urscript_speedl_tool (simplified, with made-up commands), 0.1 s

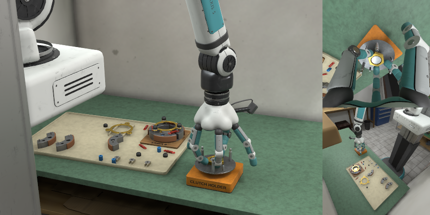R 120 607 1199, -1 100 0, -56 0 -83, 38, tips 0 -26 145, 89 -29 145, 17 23 146, -16 22 146, -89 -29 145. Base. Camera 667, -1 37 93, 100 2 0

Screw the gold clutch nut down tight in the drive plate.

speedl(in_tool([0.000, 0.000, 0.000, 0.00, 0.00, 0.00]), a=5)
rq_move(218)
set_thumb([0.000, 0.000, 0.000])
set_index([0.000, 0.000, 0.000])
set_middle([0.000, 0.000, 0.000])
set_ring([0.000, 0.000, 0.000])
set_little([0.000, 0.000, 0.000])
set_base([0.000, 0.000, 0.00])
